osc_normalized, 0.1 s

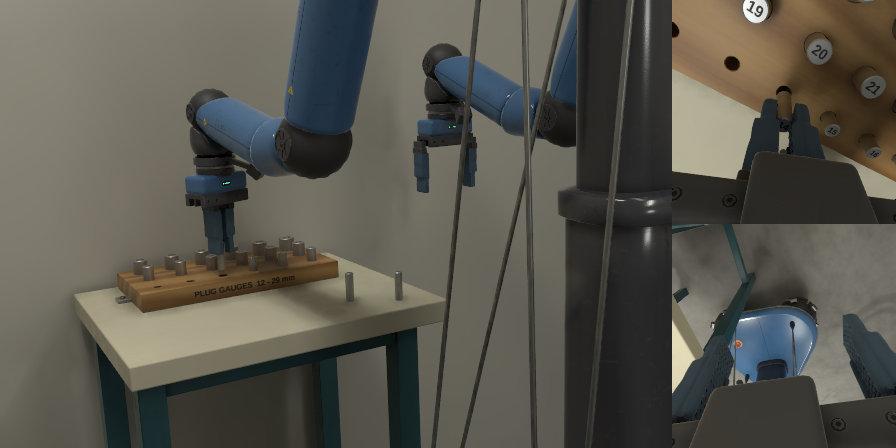R 525 -182 140, 0 0 -100, 0 -100 0, 94. L 527 270 82, 0 0 -100, 38 -92 0, 13. Base. Camera -715 649 358, 89 -42 -19, -44 -90 -5

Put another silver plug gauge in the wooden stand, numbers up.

[0.000, 0.000, 0.000, 0.000, 0.000, 0.000, -1.00, 0.000, 0.000, -0.014, 0.000, 0.000, 0.000, 1.00, 0.000, 0.000, 0.000]
